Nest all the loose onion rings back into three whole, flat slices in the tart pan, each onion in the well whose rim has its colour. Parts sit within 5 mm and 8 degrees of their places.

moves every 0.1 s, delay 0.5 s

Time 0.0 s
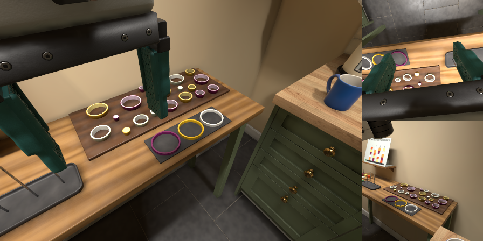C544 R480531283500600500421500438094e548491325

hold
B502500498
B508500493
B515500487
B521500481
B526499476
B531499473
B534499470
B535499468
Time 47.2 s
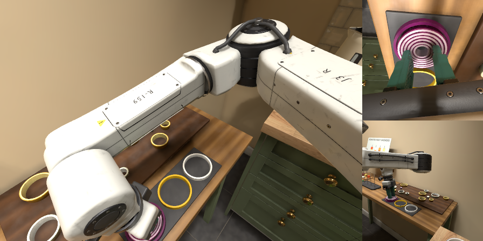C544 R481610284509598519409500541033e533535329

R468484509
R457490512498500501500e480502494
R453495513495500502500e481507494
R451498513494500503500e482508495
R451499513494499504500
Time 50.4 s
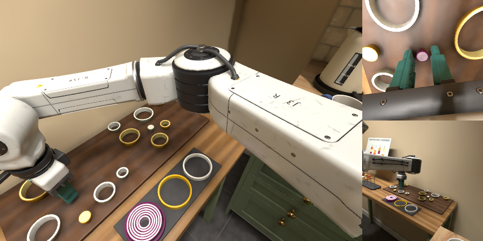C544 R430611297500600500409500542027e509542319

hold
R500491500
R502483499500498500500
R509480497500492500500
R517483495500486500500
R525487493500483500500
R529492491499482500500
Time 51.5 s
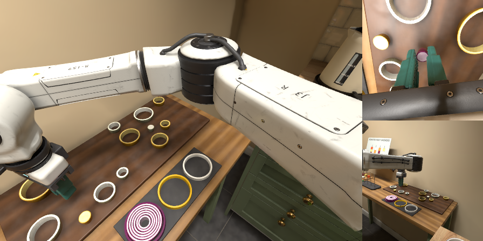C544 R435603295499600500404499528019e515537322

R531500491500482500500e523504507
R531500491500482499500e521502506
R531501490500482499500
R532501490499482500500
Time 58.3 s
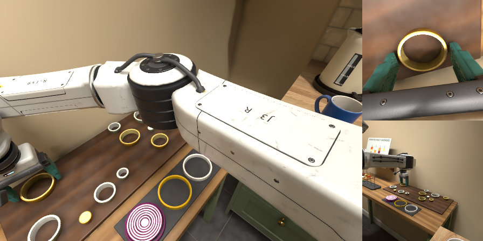C544 R408611303492599511423500436078e494541308

R500500500
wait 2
R500491500
R502482500500502500500
R513478500500508501500
R525480500500515500500
R536486500500519500500e527492521
R541493498500519500500e532498522
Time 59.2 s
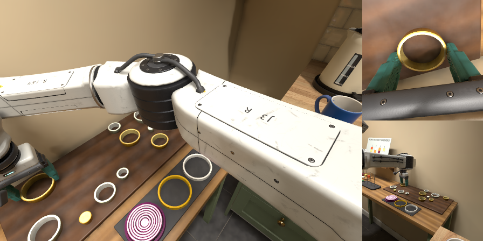C544 R408611303492599511423500436075e494541308

R545497499500519500500e533499521
R544498499500520499500e531495518
R545501500500520499500e531499516
R545500499499519499500e532499515
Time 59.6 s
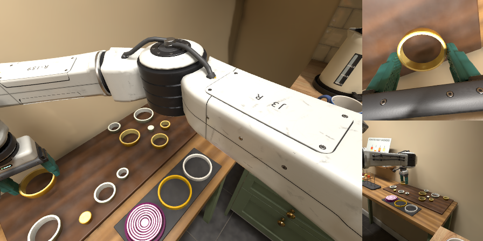C544 R415602303493599512415500448075e502536314

R545500499499519500500
R544500499500519500500
R544500499500519499500
R545500499500519499500
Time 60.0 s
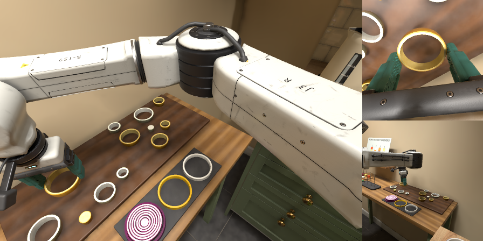C544 R434601303496599514403500474075e515534323

R545499500500520499500
R544499500500520500500
R544500499499519500500
R545501499499519499500
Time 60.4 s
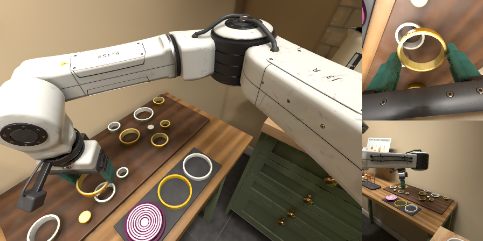C544 R453601303499599514400499502075e530533328

R544503499500519499500
R542505499500519499500e537507501
R537508499500519500500
R529511499500518500500
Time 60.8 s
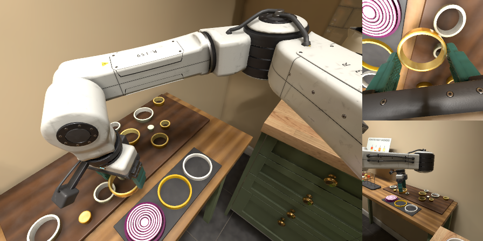C544 R472601303503599514405499531075e545533332

R518512499500513500500
R508511500500508499500
R503506500
R500502500500501500500
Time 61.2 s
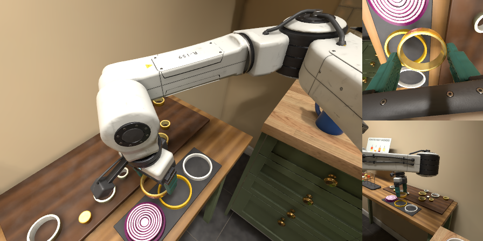C544 R490602303508599512417500556075e561535332

hold
hold
R500504500
R500508500
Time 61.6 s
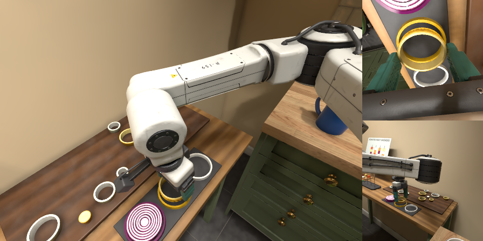C544 R497607303510599510428500570075e565538332

R499510500
R500508499500500500505
R500505500
R500502500
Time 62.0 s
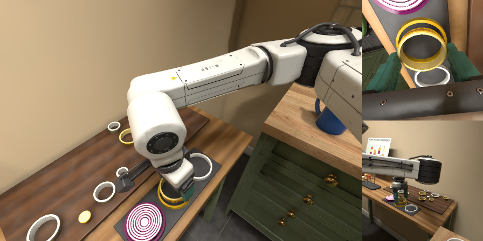C544 R497607303510599510428500570075e565538332

hold
hold
hold
hold
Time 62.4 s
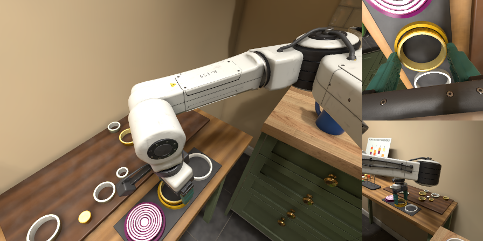C544 R497611303510599510428500570075e565540332

hold
R500490501
R498480503500500500494
R487477514
R475481527499500500500
R467488537498500501500
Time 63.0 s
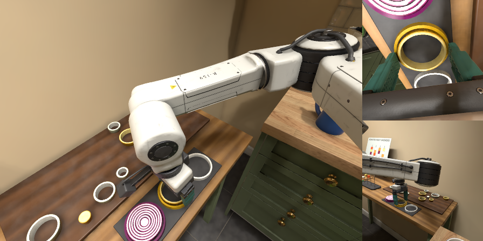C544 R497612303510599510428500570080e565540332

R464495540498500503500
R463499542498500503500e480508500
R463500542497500503500e479507500
R462501542497500504500e475507499
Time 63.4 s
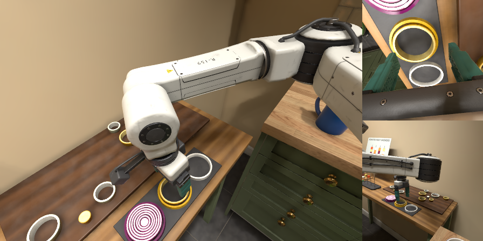C544 R491603309510599510428500570077e562535332

R463502542497500504500
R467503537498500504500
R473505530498500504500
R481507521
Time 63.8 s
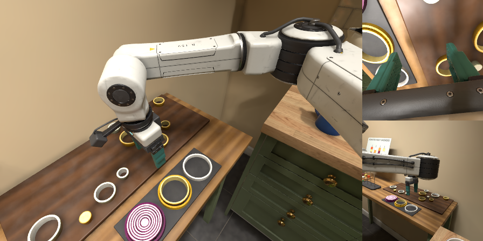C544 R475603326506600505428501570074e553537332

R489508513499500502500
R495505506500500501500
hold
R500500500
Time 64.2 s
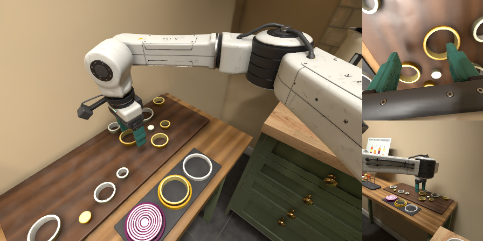C544 R461604342501600500429501570074e542539331

hold
hold
hold
R500500499
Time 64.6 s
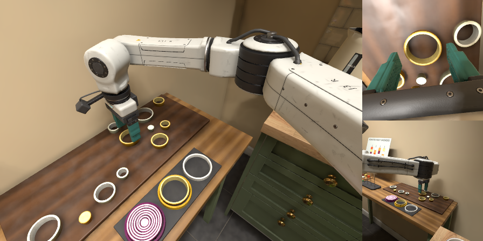C544 R458606345500600500429500570074e539541330

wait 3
R500505500
R500511500
R500512500
R500509500
hold
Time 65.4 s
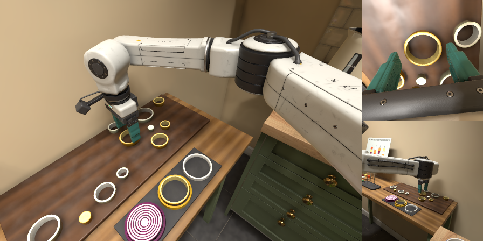C544 R458606345500600500429500570074e539541330

R500501500
hold
R500500500500500500488
hold
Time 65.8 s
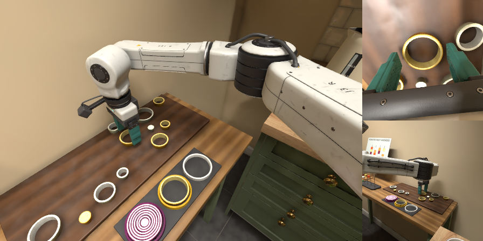C544 R458610345500600500429500570074e539543330

hold
R500500499
hold
hold
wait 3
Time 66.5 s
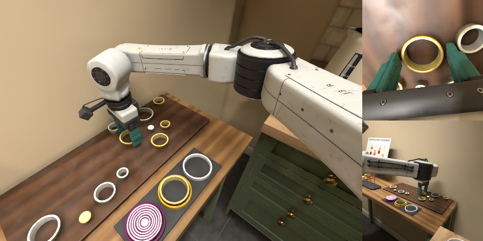C544 R458611345500600500429500570071e539544330

hold
R501489500
R503479497
R513477485
R524483471
R533489462
R536495458
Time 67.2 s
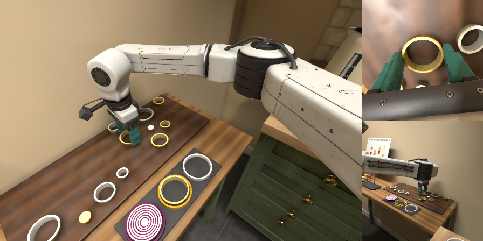C544 R458611345500600500429500570065e539543330

R538499456
R538500456e534503499
R538501456e533504498
R537502456e529503497
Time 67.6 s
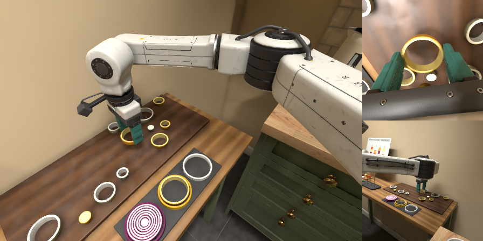C544 R465602337500600500429500570065e550539332

R533504461e522505496
R527508469
R518511479
R510510488
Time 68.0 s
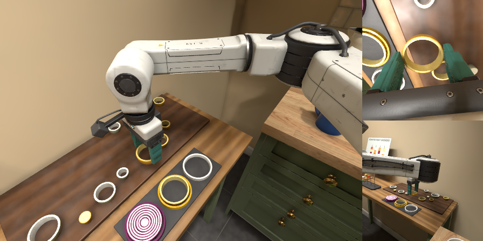C544 R481602319500600500428499570065e564539332

R504506495
R501502498
hold
hold
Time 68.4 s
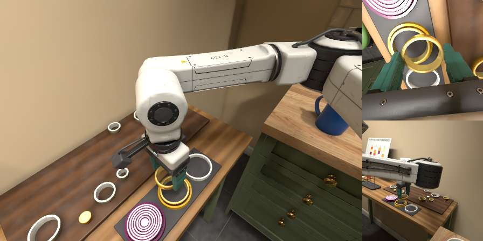C544 R494604304500600500429500570065e573541331

R500505500
R500509500
R500511500
R500509500500500500505
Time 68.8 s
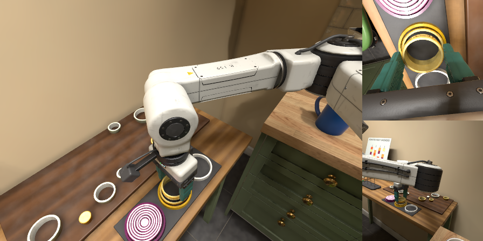C544 R496607302500600500429500570065e573542331

R500506500
R500503500
hold
hold
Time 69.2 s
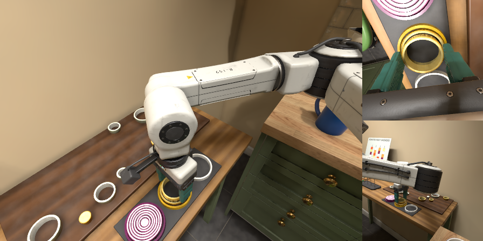C544 R496610302500600500429500570065e573544330

hold
hold
hold
R500491501
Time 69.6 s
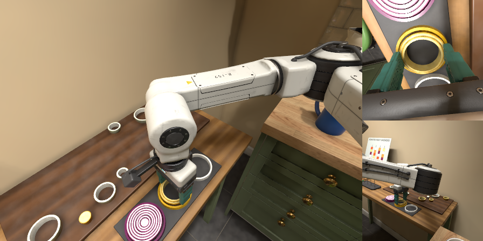C544 R496611302500600500429500570070e573545330

R499482505500500500495
R494480518
R490484533
R486490543
R485495547
R484499549
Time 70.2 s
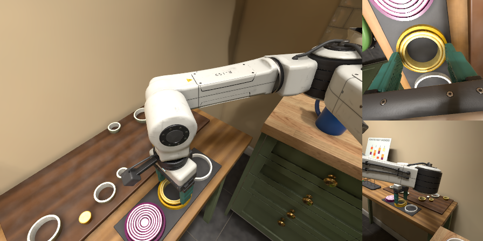C544 R496608303500600500429500570070e573543330

R485501548e487501502
R487503543e486503502
R489504535e489505501
R492505524
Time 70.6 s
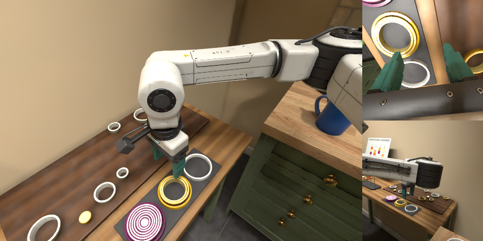C544 R490603319500600499429501570065e571539331

R496506515
R498505507
hold
hold
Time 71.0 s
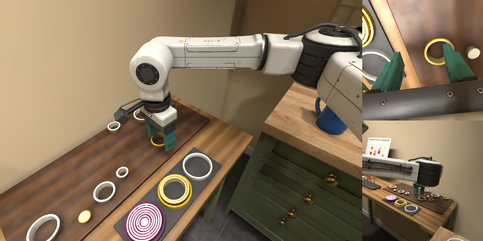C544 R484603338500600499429501570065e566539332

hold
R500505500
R500510499
R500512499
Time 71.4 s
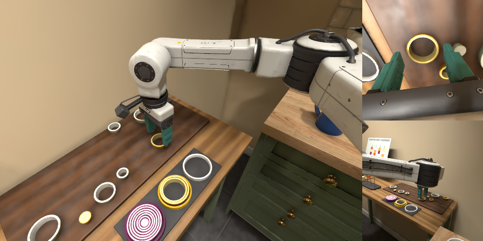C544 R483606342500600500429500570065e564541332

R500509500
R500505500
hold
hold
R500500500500500500487
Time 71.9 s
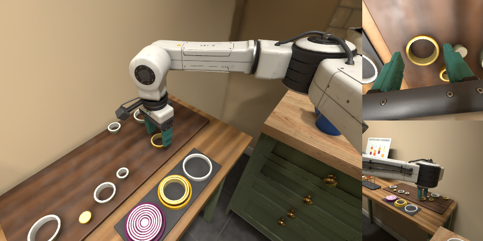C544 R483609342500600500429500570065e564543332

hold
hold
hold
hold
hold
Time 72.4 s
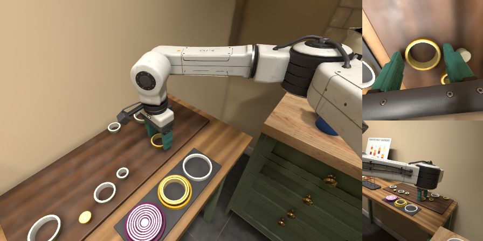C544 R483611342500600500429500570065e564544332

hold
hold
R500491500
R500483498500498500500
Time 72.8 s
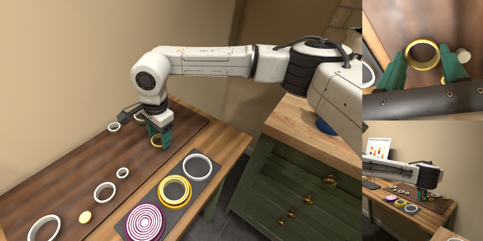C544 R483611342500600500429500570055e564544332

R502480492501492500500
R505483484500485500500
R508488477500481500500
R509493473500480500500
R509496471500481500500
R509498471500481500500
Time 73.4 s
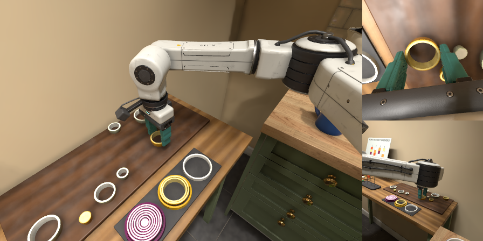C544 R483606340500600500425500566055e565541332

R510499471499481500500
R510500471499481499500
R509500470500481499500
R509501470500481500500
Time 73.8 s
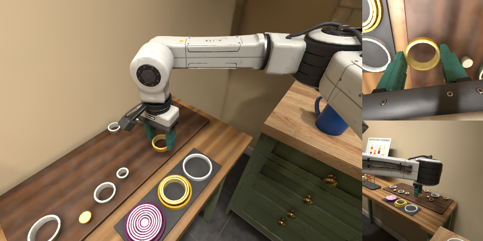C544 R487602330500600501410499543055e569538331

R509502471499481500500e503506499
R509504472499481500500e502506499
R508506476500481500500
R507507481500482500500
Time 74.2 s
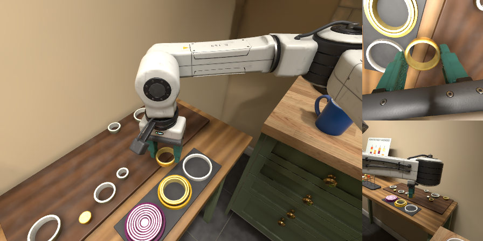C544 R491602317500600501401500515055e572537331

R504508488500486500500
R502507494500492500500
R500504497500496500500
R500502499
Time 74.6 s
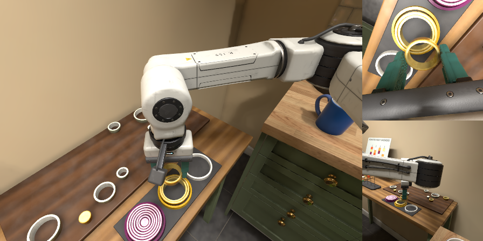C544 R495603306500600500401500487055e573538331

R500500500
hold
R500500500
R500505500
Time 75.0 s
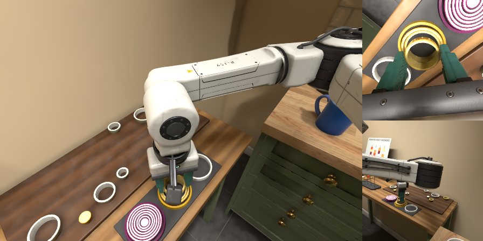C544 R496606302500600500404500473055e573539331

R501509499
R501510499
R500509500500500500506
R500506500
R500503500
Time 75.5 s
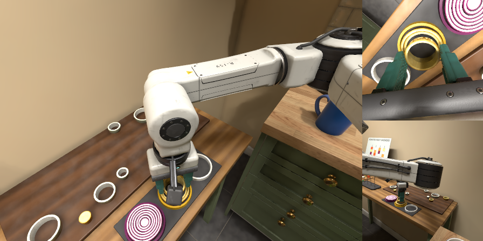C544 R496607302500600500404500473055e573540331

hold
hold
hold
hold
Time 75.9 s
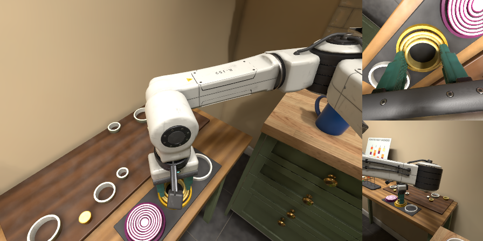C544 R496611302500600500404500473055e573542331

hold
R500490502
R499481506500500500494
R496479521
R493483537501500500500
R491490548502500500500e501495500
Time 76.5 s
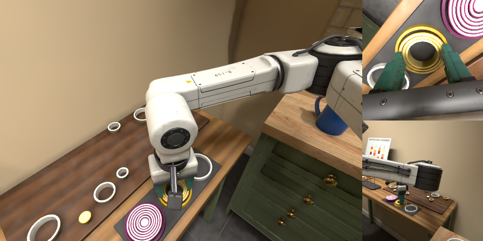C544 R496611302500600500404500473060e573542331

R489496552503500501500
R489499554
R489499555503500501500
R489500555503500501500
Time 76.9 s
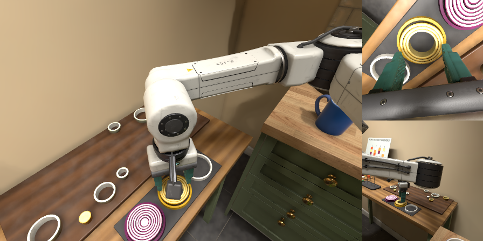C544 R495605308500600500404500473061e574537331

R489500555503500501500
R489500555503500501500
R488500555
R488500554503500501500
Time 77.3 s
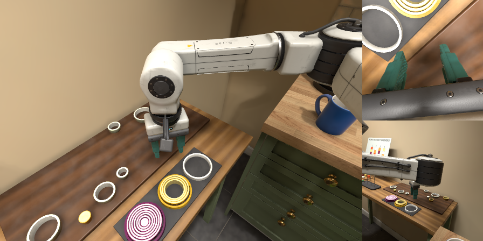C544 R490602330499600503404500473054e572536331

R488500554
R489500555503500501500
R489501553
R490503547502500500500
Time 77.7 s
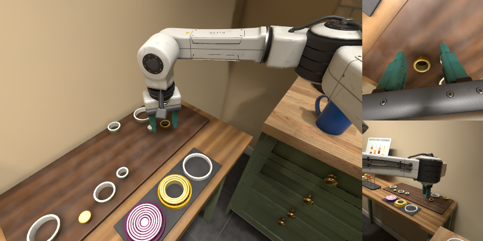C544 R485602354498600506404500473054e565536332

R491504539
R494506528
R496506517
R498504508
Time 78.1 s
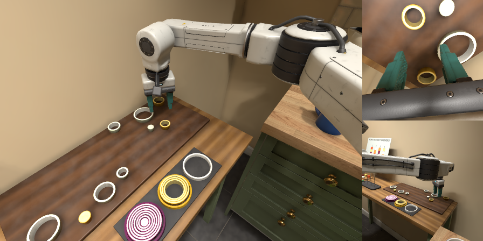C544 R480602377497600509404499473054e551537332

hold
hold
hold
R499506500
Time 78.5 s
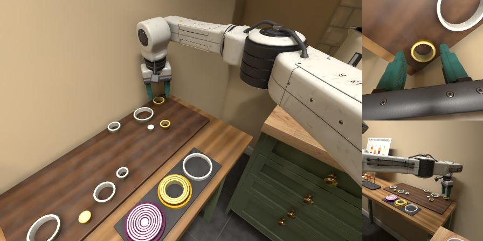C544 R477604392497600509404500473054e538539330

R499511500
R499512500
R500509500
hold
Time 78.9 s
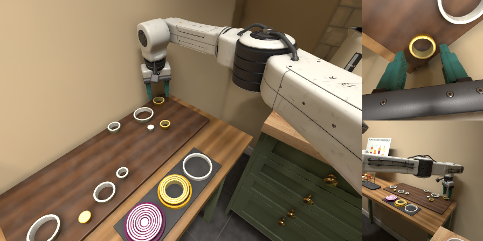C544 R476605393497599510404500473054e537539330

hold
hold
R500500500500500500487
hold
